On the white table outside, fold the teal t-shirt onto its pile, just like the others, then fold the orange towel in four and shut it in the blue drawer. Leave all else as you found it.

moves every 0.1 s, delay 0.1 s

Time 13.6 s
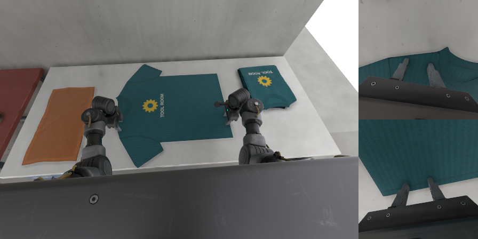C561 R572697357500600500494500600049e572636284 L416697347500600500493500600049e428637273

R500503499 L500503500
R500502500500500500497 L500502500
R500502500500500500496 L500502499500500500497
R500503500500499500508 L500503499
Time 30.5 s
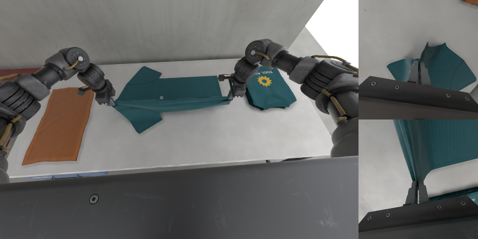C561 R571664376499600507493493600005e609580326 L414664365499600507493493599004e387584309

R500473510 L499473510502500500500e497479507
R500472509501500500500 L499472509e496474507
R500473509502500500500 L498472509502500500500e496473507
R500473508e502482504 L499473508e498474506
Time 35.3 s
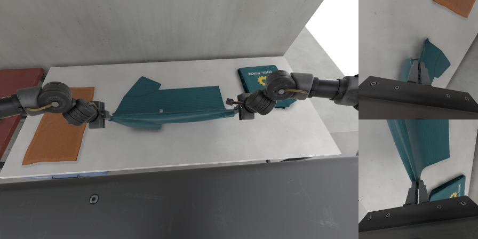C561 R573661351497591542494458590005e633575310 L416661340497590543494457590004e363575290

R501519478506500500500e511517479 L501519478506500500500
R501519478506500500500e512518476 L502519478506500500500
R501519479506500501500 L501519478506500500500
R501519479506500501500 L502519478507501500500
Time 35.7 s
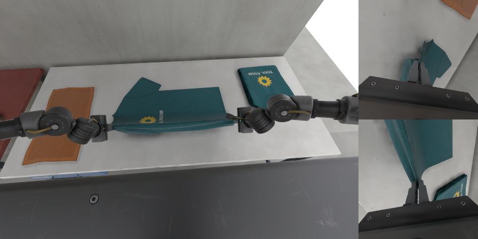C561 R574669341497587550494450587005e638582302 L416669331496587549494450587004e360582280

R502519479506500500500 L502519479507500500500e494517472
R501519479506500500500 L501518480507500501500
R502519479506500501500 L500519480506500501500
R502519481506500501500 L500519480506500500500
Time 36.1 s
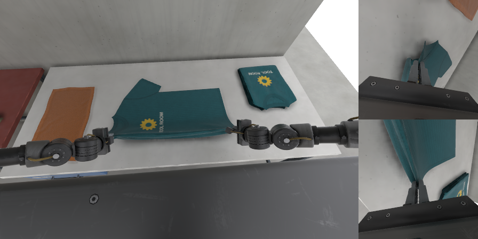C561 R574677332497583556495444583005e641590291 L417677322496582556494443582004e358589269

R502519481507499500500 L501519481507500500500
R502519482507499500500 L500519482507500501500
R502518482506500500500 L500519482507500501500
R502517484506500500500 L501516484506500501500
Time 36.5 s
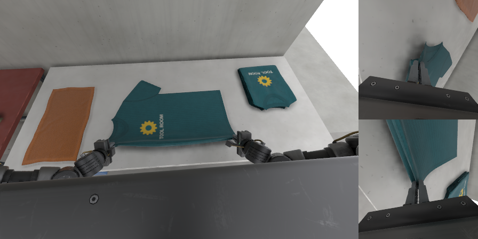C561 R575685324496578562494437578005e639601283 L417685313495578563494437578004e361600262

R501516485505500500500 L500515485506500501500
R500514487505500500500e490517490 L501513487505500500500
R500512488504500500500e491514492 L501512488504500500500
R501510490503500500500 L501510491503500500500
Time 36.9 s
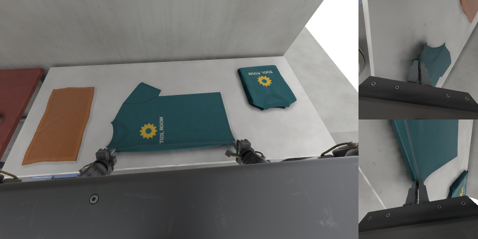C561 R575691318495574567494432573005e634609277 L418691307495573568495432573004e365608256

R501508492503501500500 L500509492503500501500
R500507493 L500507493
R500505495502500500500 L500505495502500500500
R500503498
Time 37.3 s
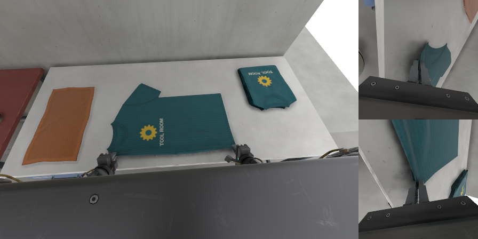C561 R576695315496571570495430571005e632613274 L418695304495571570495429571004e368612254

R500501499 L500501499
hold
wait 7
R500499499500500500505 L500498500500500500510
R501498499500500500515 L500497500500500500516
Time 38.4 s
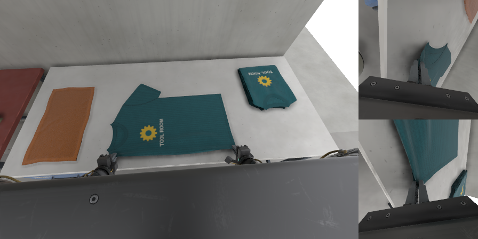C561 R576695314495571571495429571005e632614273 L418695304495570571495429570004e369613253

R501497499 L500496499
R500497499 L500497499
hold
R500499499 L500499499
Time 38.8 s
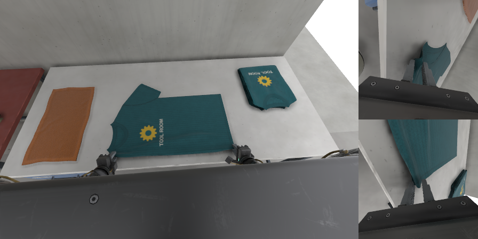C561 R576694314495571570495429571020e632613273 L418694303495570571495429570020e368612253

R500497495 L500496496
R501494491500500501503 L501494492499499500503
R501492489e505499488 L501493489
R501492490500500500504e505500485 L501492489500500500504
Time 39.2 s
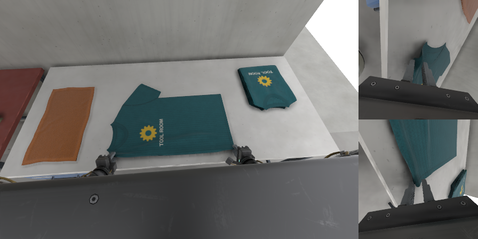C561 R576693312495571570495429571020e633613271 L418692302495571571495429570020e368612251

R501493490e503501485 L501492489e498500488
R500492492499500500505e503500489 L501492492500500500505e497499488
R499488500496500500500 L500489500496500499500
R499485508492500500506 L500485509492500499506
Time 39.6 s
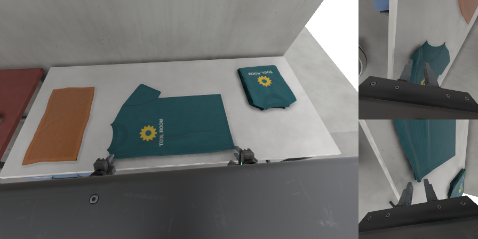C561 R576690309495571570495430571029e634613266 L418690298495571570495429571029e367612248

R499483515490500499500 L500483514490500499500
R498482516489500499505 L500482516489500499505
R497482514489500500500 L500482515489500499500
R498483513490500500500e514462532 L500483513490500499500e483462528
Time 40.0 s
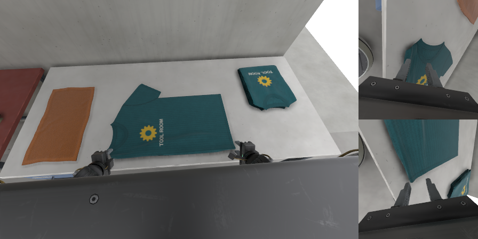C561 R575683313496580560495440580040e639606272 L419683302496579561494439579040e361604253

R499488513492500500500e510465531 L500488513492501500500e488465528
R500495513495500500500e505472527 L499495513494500500500e493473525
R499499515495500500500e499476530 L499499516495500499500e499478528
R499500518494500500500e494478534 L498500518495500499500e503479533
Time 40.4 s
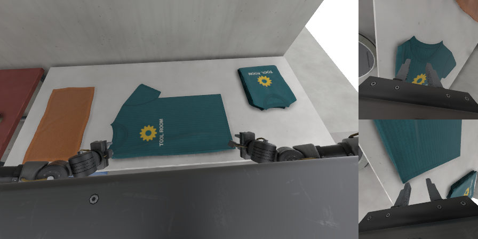C561 R575678318496586551495448586040e643593284 L419678308496586552494448585040e356591263

R499501524493500499503e486479540 L497501524493500499503e509480541
R499502531491500499500e479482544 L497502531490500500500e515483546
R499502538489500499500 L496502538489500500500e519485546
R499504541487500499500 L496504541488500500500
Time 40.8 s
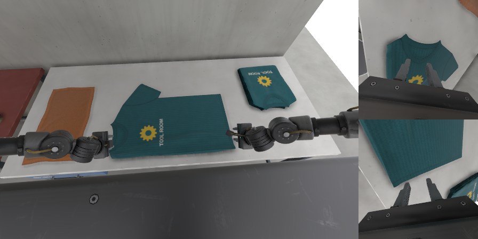C561 R574678329496590544494456589043e638584300 L418678318498590544494456589043e359583279

R498505542487500499500 L497505542487499500500
R497505542487500499500 L498505542487500500500
R497507542488500499503 L498506542488500499503
R496508542488500499500 L498508542488500499500
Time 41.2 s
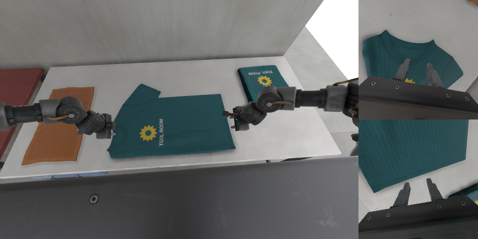C561 R573679346498596528494472596043e628580313 L416679335498596528493472596043e368579295

R496510542489500499500e462499528 L498510542489500499500
R496511541489500499500 L498511541489500500500
R498511537490500499500 L497512537490500500500
R498511532492500499500 L498511533492500500500
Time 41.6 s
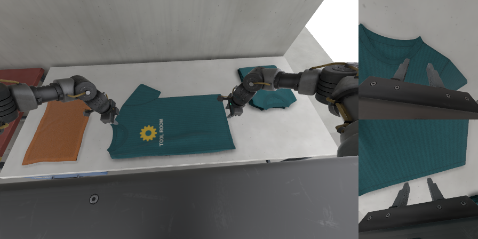C561 R572684363499599511493489599046e613580324 L415684353499599512493488599046e381580307

R499509526494500499500 L498508526494500500500
R499506518495500499500 L498506518495500500500
R500503512 L499504512
L499502505
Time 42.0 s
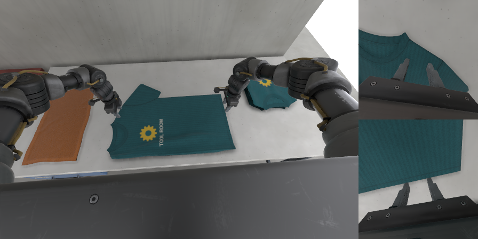C561 R571688374499600500493500600046e596583331 L415687364500600501493499600046e397583316

hold
R500500499
R500500500
hold
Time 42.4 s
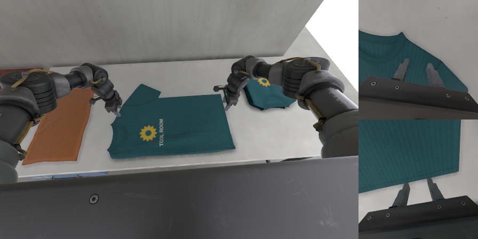C561 R571688376500600500493500600046e594583332 L415688366500600500493500600046e400583317

hold
L500499500
Re501500501 Le499498502
Re503501502 Le497499502
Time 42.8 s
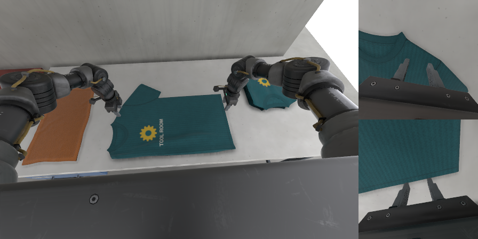C561 R571688376500600500493500600046e594583331 L415688365500600500493500600046e400583317

Re505503502 Le495502501
R500498500e507504501 Le494504501
Re508505501 Le493505501
Re508506502 Le492506501
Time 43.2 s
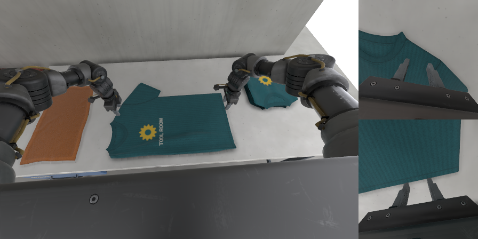C561 R571685376500600500493500600046e596581332 L415684365500600501493499600046e398580318

Re507506502 Le492506501
Re507506502 Le492506500
Re507507501 Le493506500
Re506507501 L500499500e494507500
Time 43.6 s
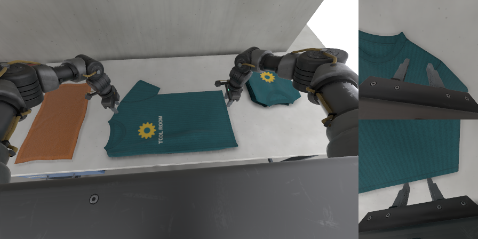C561 R571678376500600500493500600046e599577332 L415678365500600501493499600046e394576317

Re505506501 Le494507501
Re505507501 Le494506501
Re505507501 Le495506501
Re504507501 Le495506501
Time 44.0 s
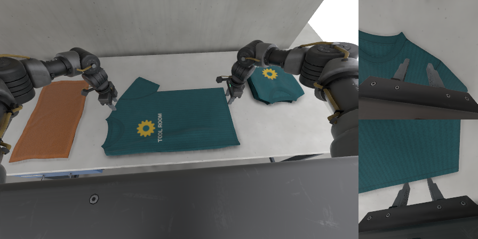C561 R571670376500600500493500600046e602572332 L415670365500600501493499600046e392571317

R500500500e504507501 Le495508501
Re504507501 Le495508501
Re505508500 Le496508500
R500500500e503507501 Le496507501
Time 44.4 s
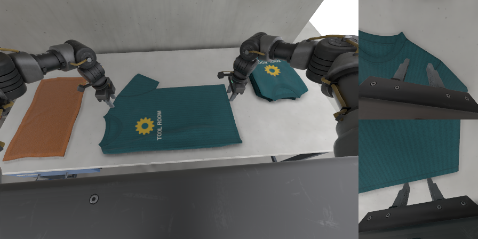C561 R571663376500600500493500600046e604567333 L415663366500600501493499600046e389567317

Re503508501 Le496508501
Re503509501 L500501500e497509501
Re503508500 Le497508501
Re502506501 Le497505500
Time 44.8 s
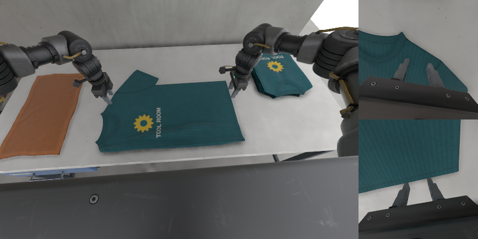C561 R571656376500600500493500600046e606564333 L415656366500600501493499600046e388563317

Re501504501 Le498504501
hold
R500501500
hold
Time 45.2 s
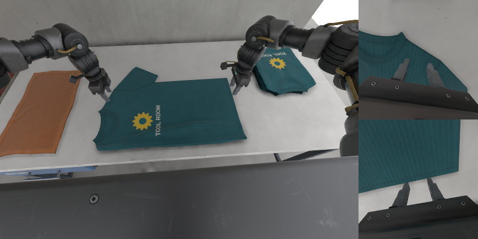C561 R571650376500600500493500600046e607560333 L414651366500600501493499600046e387559317

hold
hold
R499503501499500500504 L500504500499500500504
R498507502 L499508500
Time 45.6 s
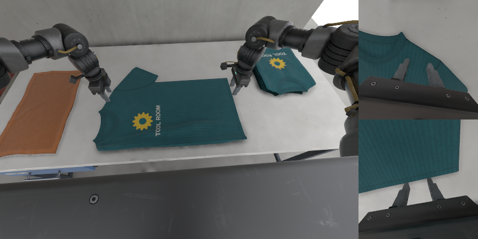C561 R571651376500600500493500600046e607560333 L415651366500600501493499600046e387559317

R497511503 L498512500e503501502
R496514503 L497513501e503500502
R496514504 L497513501
R496514504 L497514501
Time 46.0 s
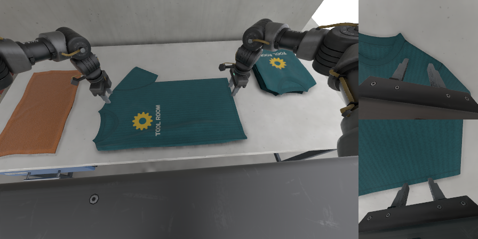C561 R570654377500600499493501600050e604562333 L414654366500600500493500600050e388559317

R497512503 L498513500
R498509502 L499510501
R499505501 L499505500
R500502500500501500500
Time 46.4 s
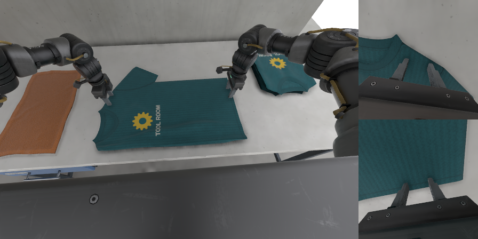C561 R569659378500600499493501600050e601565334 L413659366500600500493500600050e389562318

R500500500
hold
L500500500
L500501500
R500502500 L500502500
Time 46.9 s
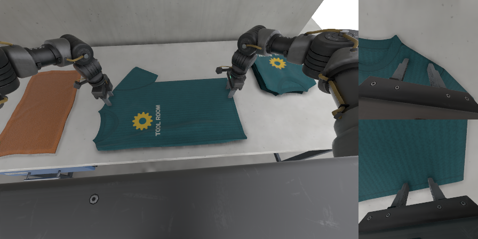C561 R568660379500600499494501600050e600566334 L413660366500600500493500600050e389563318

R500503500 L500503500
R500503499 L500503500
R500503500 L500503500
R500503500 L500503500
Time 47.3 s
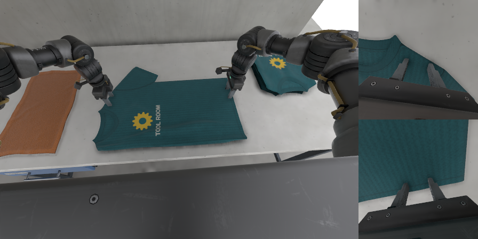C561 R568661379500600499494501600050e600566334 L413661366500600500493500600050e390563318

R500504500 L500504500
hold
R500503500500500500493 L500503500499500499493
hold
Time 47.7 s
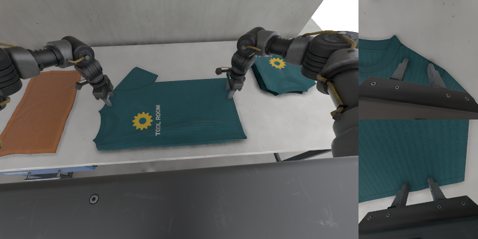C561 R568661379500600500494500600050e600567335 L413661367500600500493500600050e390564318

R500504500500500500492 L500504500500500500500
hold
L500503499
hold
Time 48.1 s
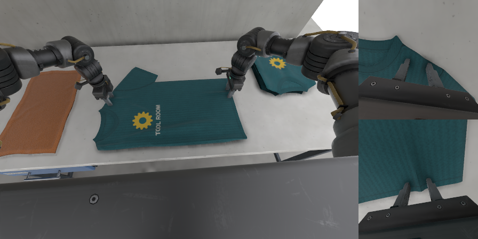C561 R568661379500600500494500600042e600567335 L413661367500600500493500600043e390564318

R501503499499500500496 L500504500499500500495
hold
hold
R500504500 L499503500
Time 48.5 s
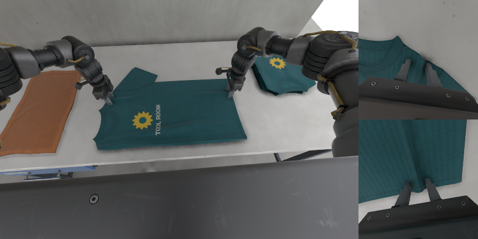C561 R568661379500600500494500600038e600567335 L413661367500600499493501600038e390564318

R500504500500500500494 L499503500500500500495
hold
L500504500
R501503500
